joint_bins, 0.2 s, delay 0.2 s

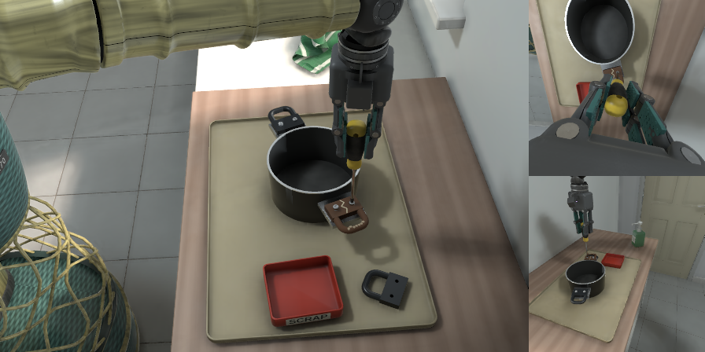R joints 136 10 40 71 145 79 125, 859 -48 233, 1 -2 -100, 100 -1 1, 27. Torso joints 434. Camera 845 -688 836, -13 67 -73, 99 14 -5

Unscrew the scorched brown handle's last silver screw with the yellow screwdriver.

120 135 145 128 113 135 50 40 128
